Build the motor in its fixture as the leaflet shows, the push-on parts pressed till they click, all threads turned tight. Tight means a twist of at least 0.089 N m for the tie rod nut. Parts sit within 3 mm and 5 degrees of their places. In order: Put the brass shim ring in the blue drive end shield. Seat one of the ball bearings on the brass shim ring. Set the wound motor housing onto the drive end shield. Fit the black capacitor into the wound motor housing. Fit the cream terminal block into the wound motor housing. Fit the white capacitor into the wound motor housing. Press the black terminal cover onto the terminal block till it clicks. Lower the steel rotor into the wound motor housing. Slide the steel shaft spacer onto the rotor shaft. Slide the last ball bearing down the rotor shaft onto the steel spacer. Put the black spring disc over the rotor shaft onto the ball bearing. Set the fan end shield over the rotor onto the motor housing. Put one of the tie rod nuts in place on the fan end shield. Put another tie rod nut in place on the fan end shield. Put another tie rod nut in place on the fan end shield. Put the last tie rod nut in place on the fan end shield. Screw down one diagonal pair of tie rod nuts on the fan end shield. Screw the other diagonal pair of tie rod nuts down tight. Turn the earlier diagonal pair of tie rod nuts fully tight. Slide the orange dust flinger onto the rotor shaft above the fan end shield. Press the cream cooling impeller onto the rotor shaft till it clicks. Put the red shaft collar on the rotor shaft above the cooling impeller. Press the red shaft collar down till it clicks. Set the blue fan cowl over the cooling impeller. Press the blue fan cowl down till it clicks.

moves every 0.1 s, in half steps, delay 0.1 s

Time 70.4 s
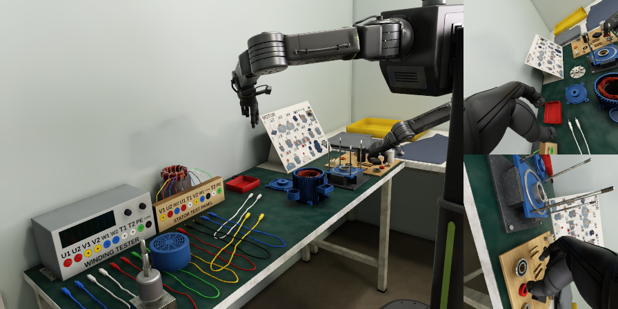C517 R648643648519587546408500538028t513512604i513567606m505537562r492534555l482533550e725567605 L514577589500600500486500401045t513489604i520432605m505432605r492466555l482467550e522513497

R501496498497500501500
hold
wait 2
Rt500498501i501503501m500500504
Rt500491501i503511501m499504519
Rt500484500i505517499m499519535
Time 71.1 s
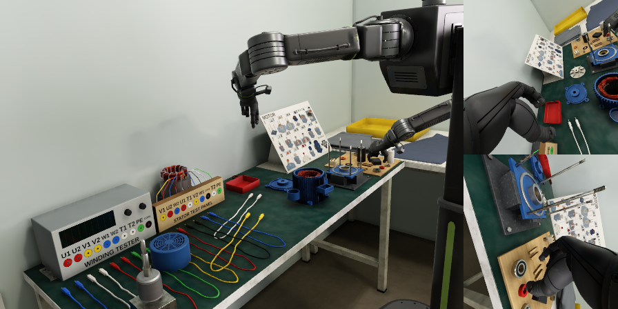C517 R648643648518588544408500538030t513510605i513569606m505536565r492534555l482533550e726566606 L514577589500600500486500401045t513489604i520432605m505432605r492466555l482467550e522513497

Rt500481498i505518498m500546537
Ri502512498m501545524
Ri503506499m501536508
hold
hold
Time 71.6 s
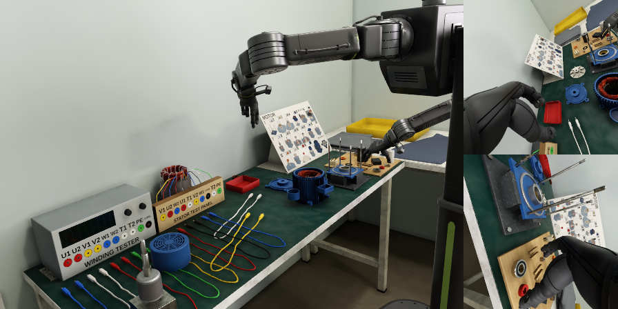C517 R648643648518588544408500538081t513490603i519589604m505586606r492534555l482533550e726566606 L514577589500600500486500401045t513489604i520432605m505432605r492466555l482467550e522513497

hold
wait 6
R502484501492500503500t500503501i500496501m500499500
R503470504485502508500t500512501i500491501m500494500
R503466504474502512500t500517501i500486501m500488500
R505474504469504514500i500488500m500488500
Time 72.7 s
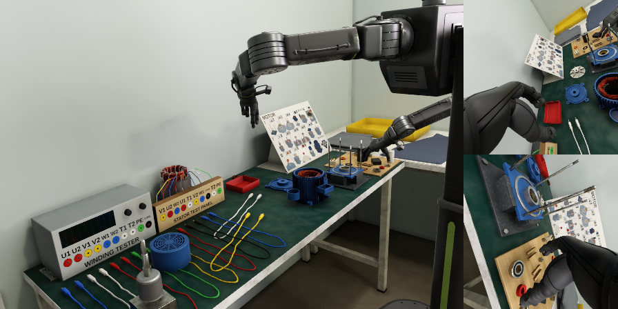C517 R648640648516591539408500539075t513497604i520583605m505586605r492534555l482533550e727564608 L514577589500600500486500401045t513489604i520432605m505432605r492466555l482467550e522513497

R503484504463504516500t500511500i500489500m500488500
R505490504463502517500t500506500i500496500m500489500
R504496506463502517500i500495500m500495500
R504502506463502517500i500500499
R504514506469504514500t500506500i500497500m500499500
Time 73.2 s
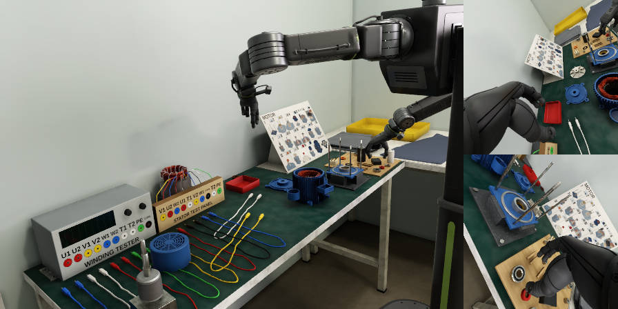C517 R648638648506599514409500541047t513510604i520570605m505570605r492534555l482533550e729556615 L514577589500600500486500401045t513489604i520432605m505432605r492466555l482467550e522513497

R503524504477504511500t499500500m500498500
R504520502486504506500t500504500i500497500m500497499
R503512499t500497500i500499500m500499500
Rt500498500
Ri500501500
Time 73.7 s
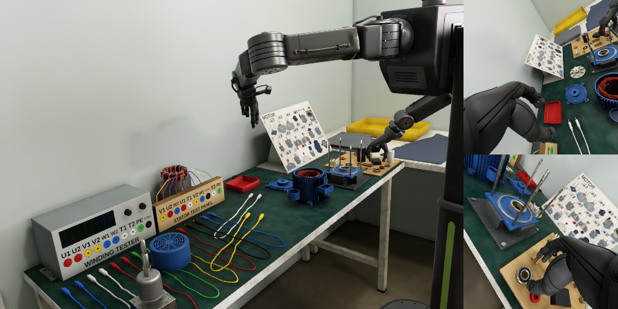C517 R649641649500600500410500543043t513513604i520567605m505568605r492534555l482533550e727554620 L514577589500600500486500401045t513489604i520432605m505432605r492466555l482467550e522513497

hold
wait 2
R501518498
R501536498
R501548498
R501546498502498501500
